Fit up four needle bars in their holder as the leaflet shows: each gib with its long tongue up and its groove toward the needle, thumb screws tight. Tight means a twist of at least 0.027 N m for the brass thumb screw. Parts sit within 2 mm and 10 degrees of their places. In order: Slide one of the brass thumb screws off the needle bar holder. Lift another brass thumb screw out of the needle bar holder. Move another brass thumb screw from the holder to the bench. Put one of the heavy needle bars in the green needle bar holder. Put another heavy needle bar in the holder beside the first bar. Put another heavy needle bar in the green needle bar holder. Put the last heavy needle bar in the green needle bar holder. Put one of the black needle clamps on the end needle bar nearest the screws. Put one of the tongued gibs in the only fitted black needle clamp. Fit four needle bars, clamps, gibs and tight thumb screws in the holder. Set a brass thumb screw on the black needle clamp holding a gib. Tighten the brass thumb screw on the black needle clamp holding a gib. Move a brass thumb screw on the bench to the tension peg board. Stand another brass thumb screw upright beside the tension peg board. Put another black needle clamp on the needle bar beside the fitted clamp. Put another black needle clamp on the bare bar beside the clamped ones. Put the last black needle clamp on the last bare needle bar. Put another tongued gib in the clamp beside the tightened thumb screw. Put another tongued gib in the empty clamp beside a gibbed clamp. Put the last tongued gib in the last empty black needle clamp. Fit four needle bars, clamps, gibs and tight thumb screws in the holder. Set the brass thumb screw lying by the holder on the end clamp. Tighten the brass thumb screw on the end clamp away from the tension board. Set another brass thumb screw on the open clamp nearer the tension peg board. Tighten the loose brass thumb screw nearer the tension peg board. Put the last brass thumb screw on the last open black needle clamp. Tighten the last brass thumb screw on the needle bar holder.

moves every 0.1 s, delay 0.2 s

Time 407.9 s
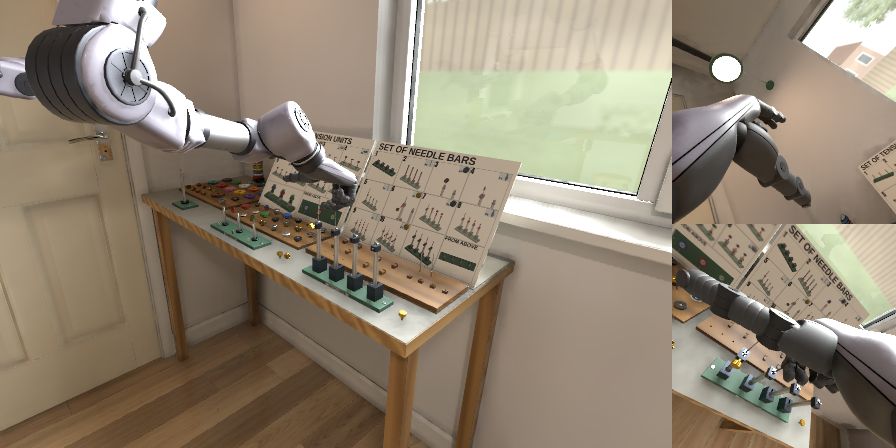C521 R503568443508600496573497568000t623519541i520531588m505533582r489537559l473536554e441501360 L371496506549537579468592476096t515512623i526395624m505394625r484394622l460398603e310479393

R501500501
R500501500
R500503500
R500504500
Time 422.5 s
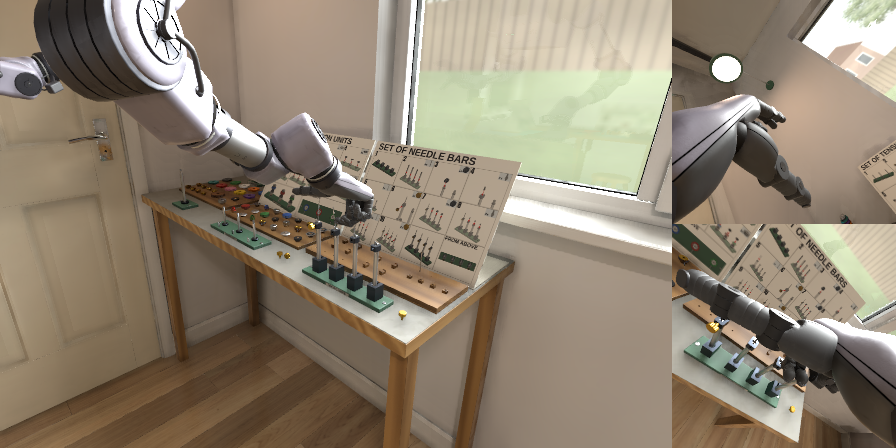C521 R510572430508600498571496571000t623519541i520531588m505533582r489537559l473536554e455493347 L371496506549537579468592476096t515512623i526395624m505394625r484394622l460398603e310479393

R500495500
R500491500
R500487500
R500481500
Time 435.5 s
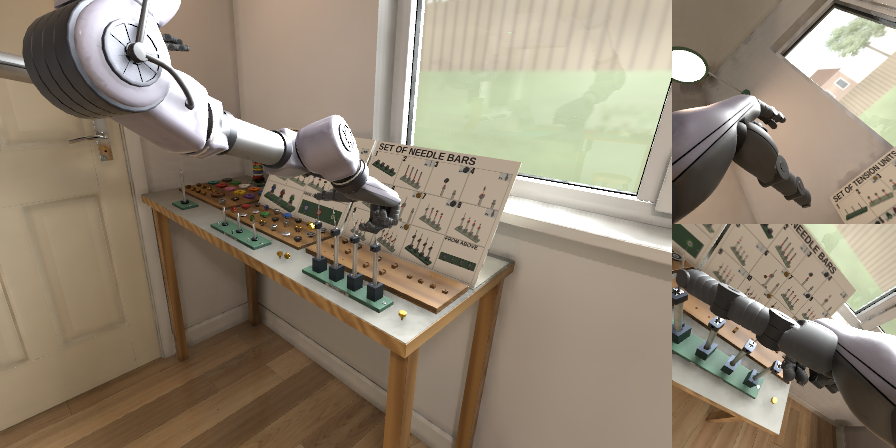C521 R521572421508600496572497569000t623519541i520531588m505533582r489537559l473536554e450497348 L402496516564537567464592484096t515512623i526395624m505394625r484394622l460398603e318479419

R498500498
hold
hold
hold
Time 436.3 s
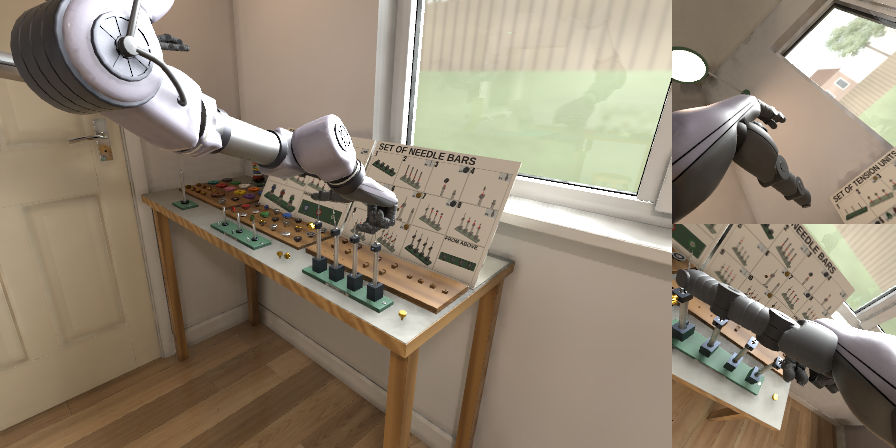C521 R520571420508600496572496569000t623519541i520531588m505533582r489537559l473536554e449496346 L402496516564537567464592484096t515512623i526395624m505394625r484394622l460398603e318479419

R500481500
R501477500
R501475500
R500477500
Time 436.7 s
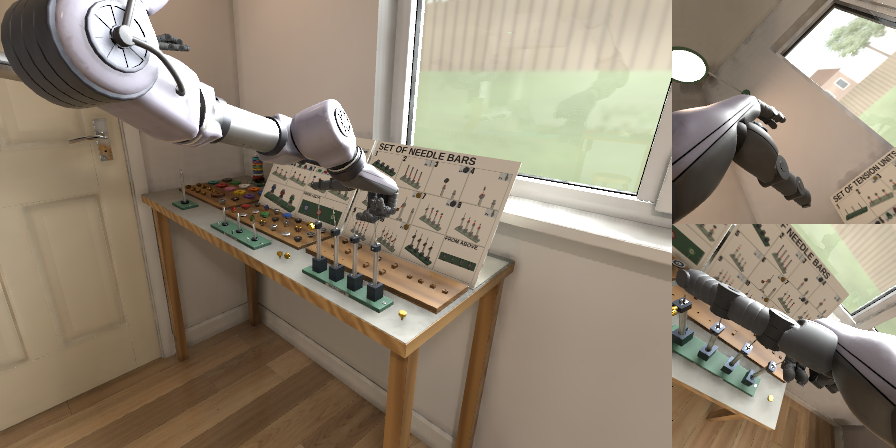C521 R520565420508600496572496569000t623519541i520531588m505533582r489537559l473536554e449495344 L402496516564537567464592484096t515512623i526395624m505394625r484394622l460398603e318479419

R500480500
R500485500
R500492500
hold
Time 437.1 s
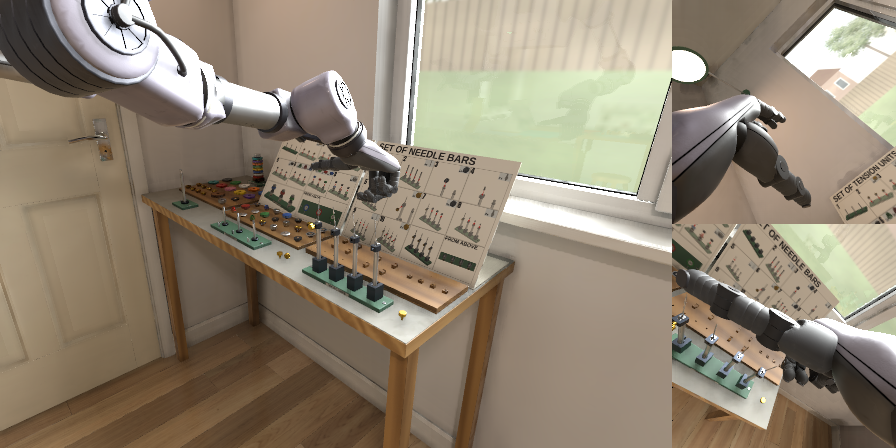C521 R520556420508600496572496569000t623519541i520531588m505533582r489537559l473536554e451492340 L402496516564537567464592484096t515512623i526395624m505394625r484394622l460398603e318479419

hold
hold
B500502496
B500508484
R499500501 B501516467
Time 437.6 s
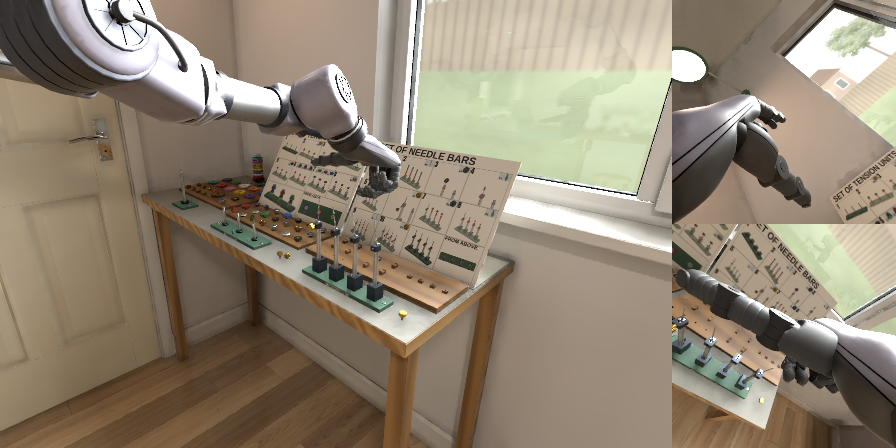C521 R520554419508600496572497569000t623519541i520531588m505533582r489537559l473536554e452491340 L402496516564537567464592484096t515512623i526395624m505394625r484394622l460398603e318479419

B502524450
B503530438
R500500500500499499500 B503534431
B503533432
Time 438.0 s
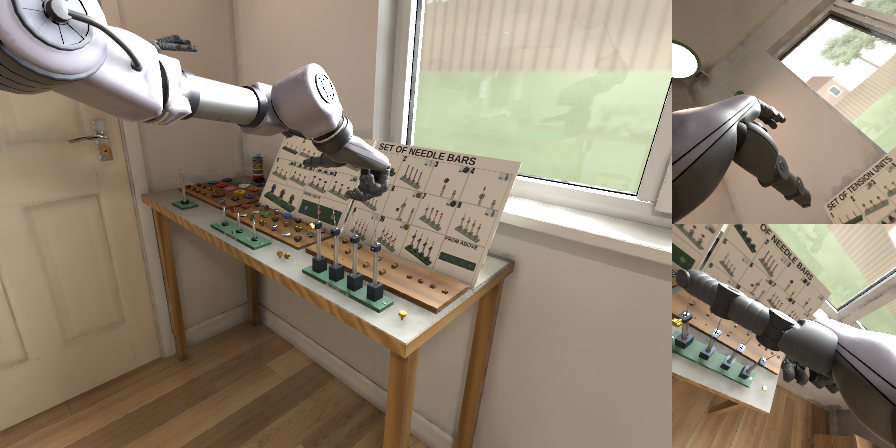C521 R513554413508600496579497561000t623519541i520531588m505533582r489537559l473536554e440491340 L407497522571537560463592488096t515512623i526395624m505394625r484394622l460398603e314479430

R500500500 B503530438
B502526447
B501518462
B501509479
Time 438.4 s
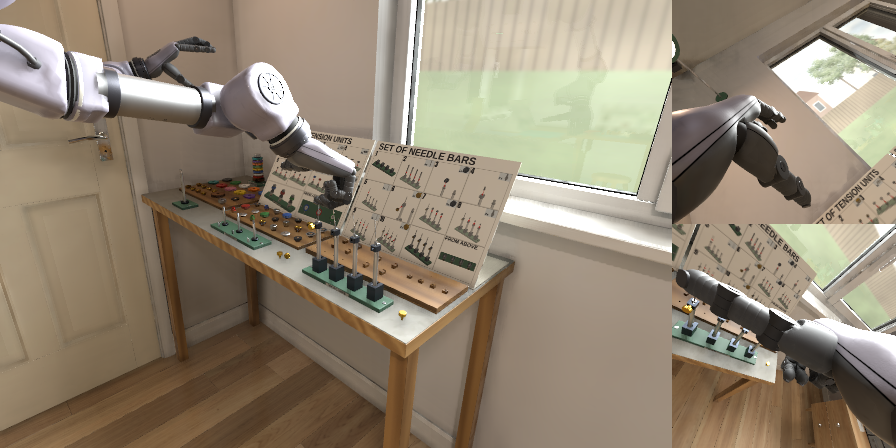C521 R500554403508600494589496546000t623519541i520531588m505533582r489537559l473536554e414491345 L416496530581537545461592495096t515512623i526395624m505394625r484394622l460398603e307479459

hold
hold
hold
hold
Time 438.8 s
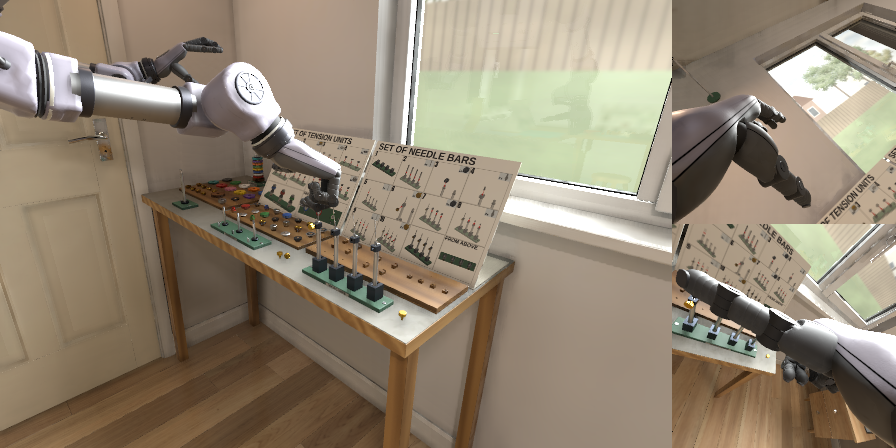C521 R496554401507600494591496541000t623519541i520531588m505533582r489537559l473536554e404491349 L419496532584537541461592497096t515512623i526395624m505394625r484394622l460398603e306479470

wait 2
R500504500e500504500 L500504500e500504500
R500510500e500510500 L500510500e500510500
R500517500e500517500 L500517500e500517500
R500522500e500521501 L500522500e501522499
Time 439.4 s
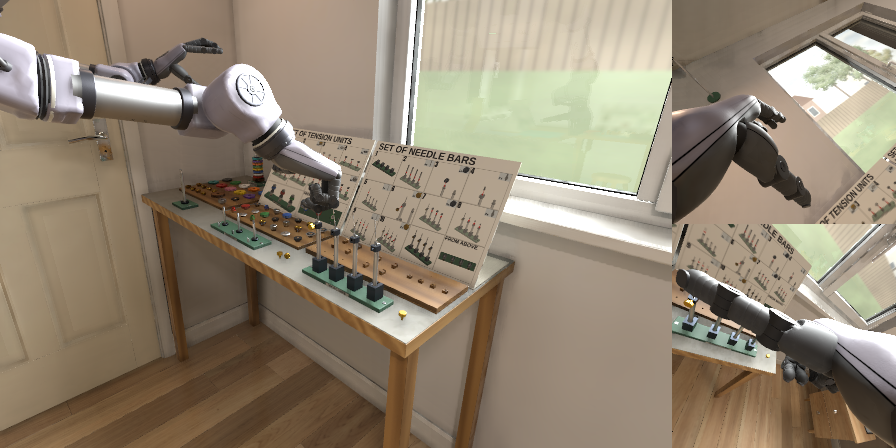C521 R496555401507600494591496541000t623519541i520531588m505533582r489537559l473536554e405492349 L419498532584537541461592497096t515512623i526395624m505394625r484394622l460398603e307479469

R500527500e499523502 L500527500e503524498
R500526500e499523502 L500526500e502524499
R500523500e500522500 L500523500e500522500
R500520500e500521499 L500521500e499521501
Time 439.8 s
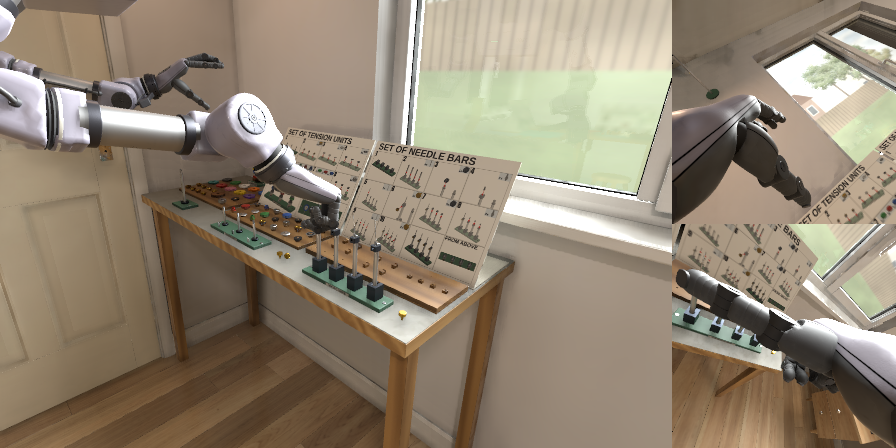C521 R496565401507600494591496541000t623519541i520531588m505533582r489537559l473536554e405500350 L419508532584537541461592497096t515512623i526395624m505394625r484394622l460398603e307488469

R500521500e500521499 L500521500e500521500
R500521500e500521500 L500521500e500521500
R500521500e500521500 L500521500e500521500
R500521500e500521500 L500521500e500521500
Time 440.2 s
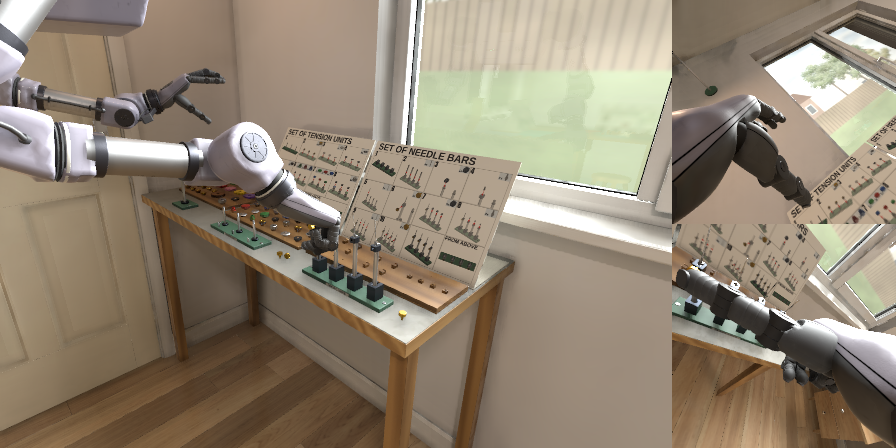C521 R496574401507600494591496541000t623519541i520531588m505533582r489537559l473536554e405509350 L419517532584537541461592497096t515512623i526395624m505394625r484394622l460398603e307497469

R500520500e500521499 L500520500e500521500
R500521500e500521500 L500520500e500521500
R500521500e500521500 L500521500e500521500
R500521500e500521500 L500521500e500521500
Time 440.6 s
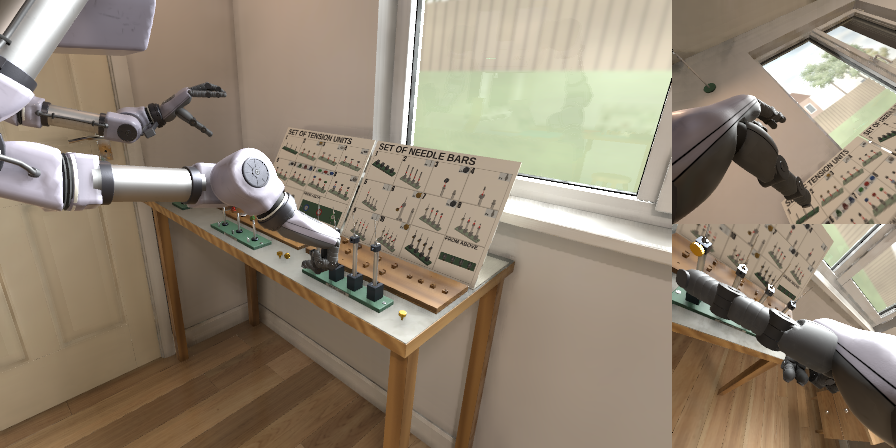C521 R496583401507600494591496541000t623519541i520531588m505533582r489537559l473536554e405518350 L419525532584537541461592497096t515512623i526395624m505394625r484394622l460398603e307506469

R500517500e500520498 L500518500e499520501
R500512500e501517497 L500512500e497516502
R500505500 L500505500
R500502500
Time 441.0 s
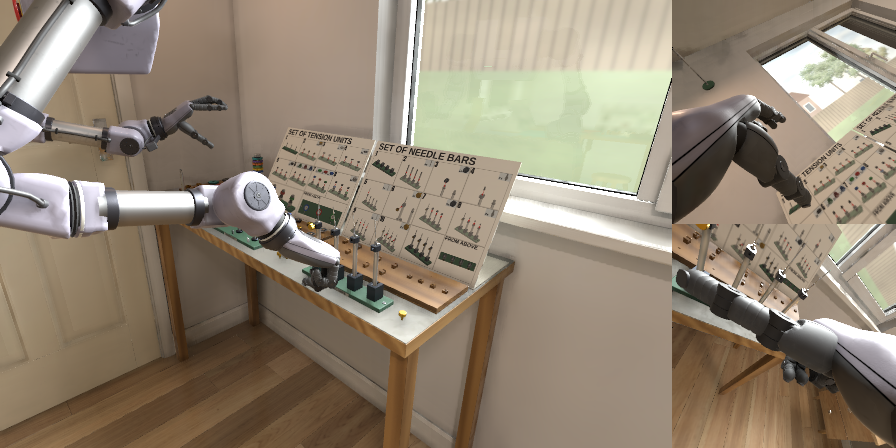C521 R496591401507600494591496541000t623519541i520531588m505533582r489537559l473536554e405526350 L419533532584537541461592497096t515512623i526395624m505394625r484394622l460398603e307514469

hold
hold
hold
hold
Rt496492514i500504511m500501504
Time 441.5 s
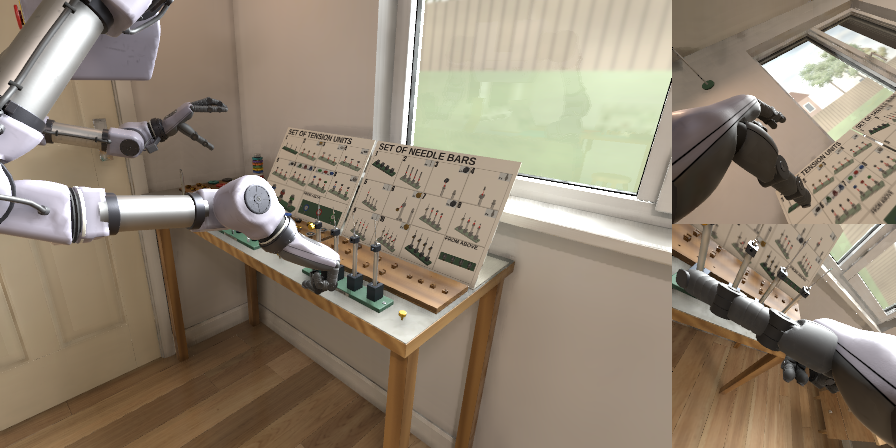C521 R496592401507600494591496541000t623519541i520531588m505533582r489537559l473536554e405528349 L419534532584537541461592497096t515512623i526395624m505394625r484394622l460398603e306516470

Rt480479543i501524532m500512522r500501501l500500501
Rt455472562i504551538m500535538r500501504l500501502
Rt427476560i505559524m500563536r500502506l500501504
Rt414489539i504544505m500554520r500502506
Rt438498518i502524497m500537504l500501503
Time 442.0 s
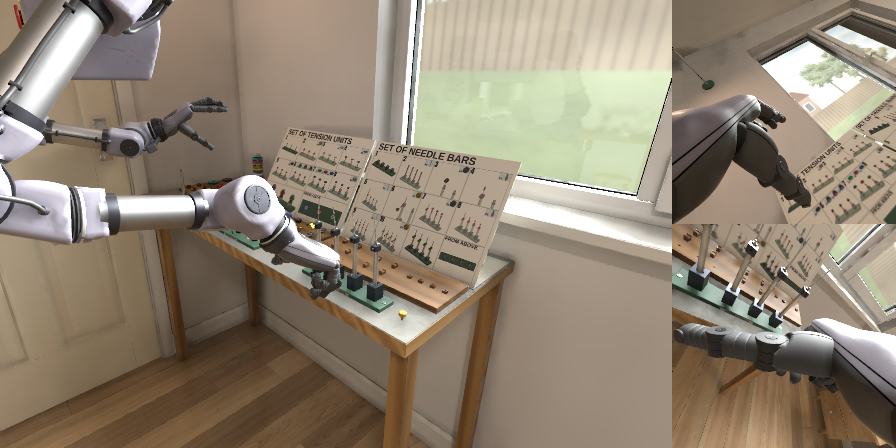C521 R496592401507600494591496541037t604498584i521555621m505546606r489538560l473536555e405529349 L419534532584537541461592497096t515512623i526395624m505394625r484394622l460398603e306516470

Ri501513497m500516499
Rt489501501
R501500500t496503501i500499500m500499499
R506500501500498501500t498507501i499494500m500493499
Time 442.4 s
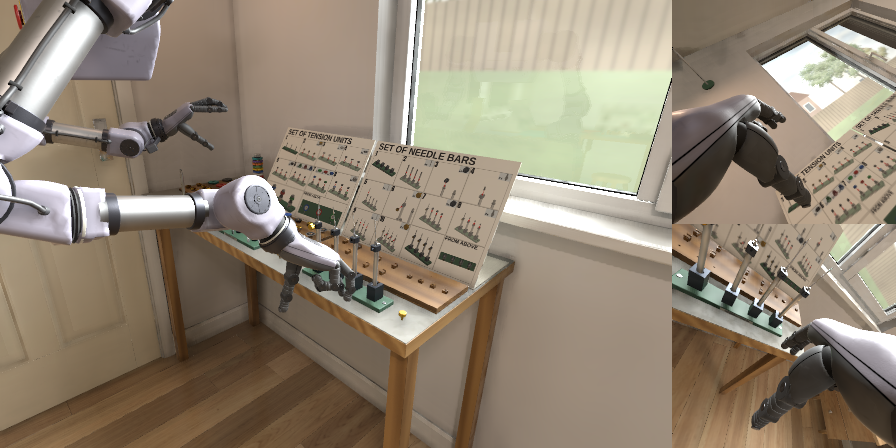C521 R496592401507600494591496541096t519488623i526603625m505603626r489540566l473537559e405529349 L419534532584537541461592497096t515512623i526395624m505394625r484394622l460398603e306516470

R513500503501495501500t499510501i499492500m500490500
R526500506501492502500t500511500i499492499m500490500
R536500508501490502500t500510500i499492499m500489500
R548500512502488502500t500506499i499491500m500489500
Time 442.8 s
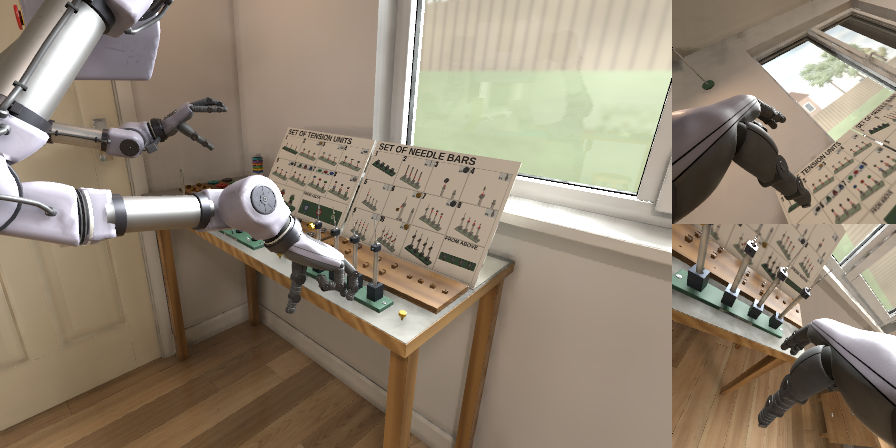C521 R499592401507600494590496544089t515493624i525597626m505599625r489540566l473538559e409529347 L419534532584537541461592497096t515512623i526395624m505394625r484394622l460398603e306516470

R555501513502487503500t499504499i499490500m500489500
R556503513502488503500t500506500i499489500m500489500
R550505512501489503500t500509500i499489500m500489500
R538508510501490502500t500510500i499489500m500489500
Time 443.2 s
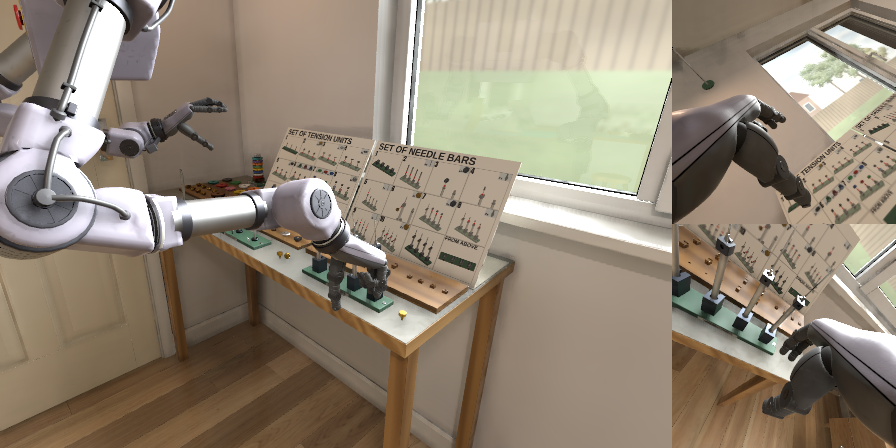C521 R517593406504600498581499558066t515504624i524586625m505585625r489540566l473538559e433531343 L419534532584537541461592497096t515512623i526395624m505394625r484394622l460398603e306516470

R528509507501492501500t500511500i499489500m500489500
R515509503501496501500t500511500i500495500m500495500
R506507502t500510500i500495500m500495500
R501504501500499500500t500503500i500499500m500499500
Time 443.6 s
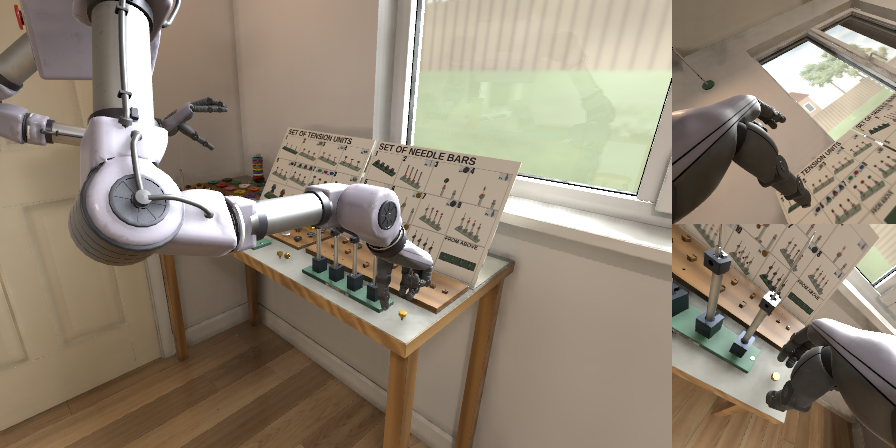C521 R535595410500600500572500569041t515515625i523571625m505571625r489540566l473538559e450534348 L419534532584537541461592497096t515512623i526395624m505394625r484394622l460398603e307516470

Rt500504499i500495499m500495499r500500499
Rt500501500i500499500m500499500r500500501
Rt500504500i500499500
Rt500506499i500498500m500498500r500500499
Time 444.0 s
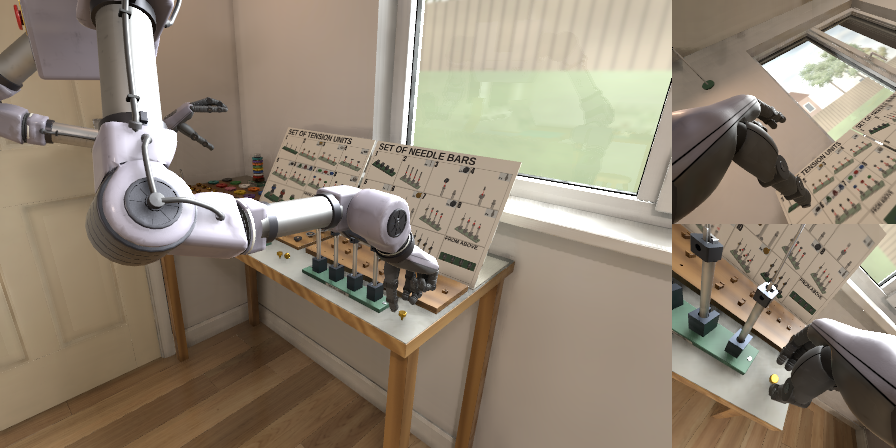C521 R536597410500600500571500571028t515523624i522567625m505566625r489540566l473538559e452535350 L419534532584537541461592497096t515512623i526395624m505394625r484394622l460398603e306516470

Rt500501500i500499500m500501500r500500499
Rt500502500m500499500
Rt500500501i500501500m500501500r500500501
hold
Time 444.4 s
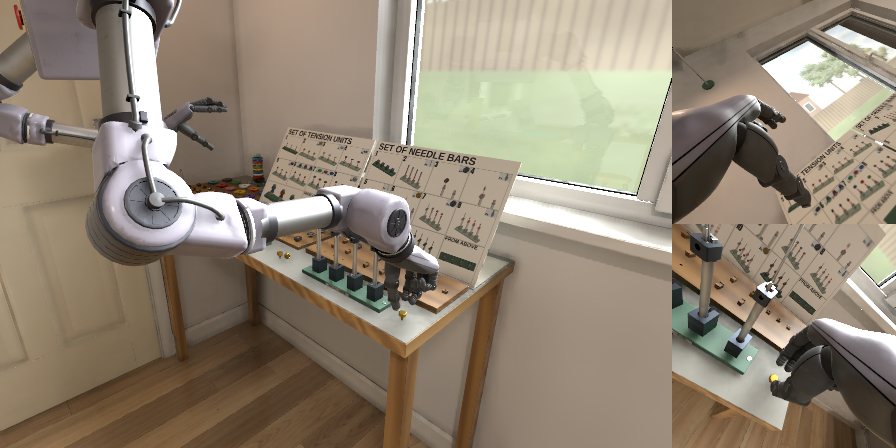C521 R536597410500600500571500571022t515528624i522565625m505565625r489540565l473538559e452535350 L419534532584537541461592497096t515512623i526395624m505394625r484394622l460398603e306516470

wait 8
R500503500
R500505500
R500508500
R500509500
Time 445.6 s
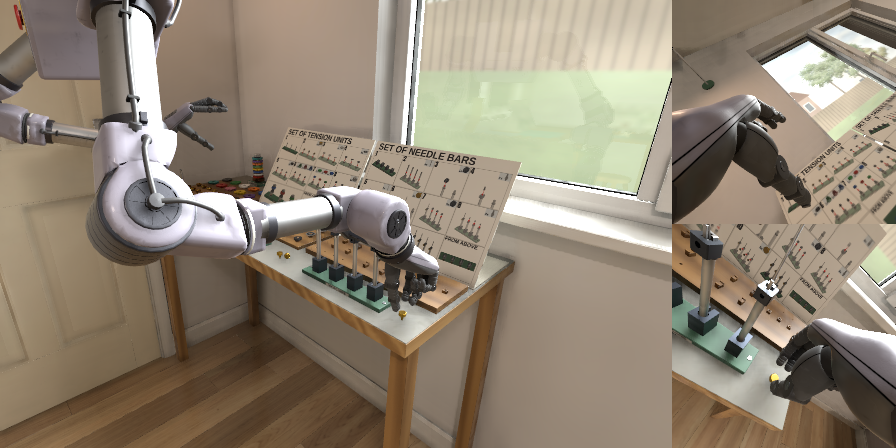C521 R536598410500600500571500571022t515528625i522566625m505565625r489540566l473538559e452536350 L419534532584537541461592497096t515512623i526395624m505394625r484394622l460398603e306516470

R499510500
R499509500
R500507500
R501505500
